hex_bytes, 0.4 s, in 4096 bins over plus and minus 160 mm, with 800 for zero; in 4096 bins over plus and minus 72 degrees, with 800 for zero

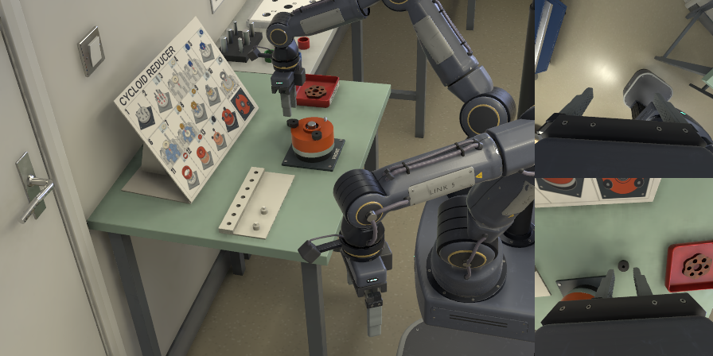R -46 1127 1761, 0 100 0, 33 0 94, 33. L 68 986 929, 0 100 0, -19 0 98, 110. Base. Camera 1186, -6 61 79, 100 9 0

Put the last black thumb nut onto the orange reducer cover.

7FD8028657FF8087F3B26800800800800800800000800800800
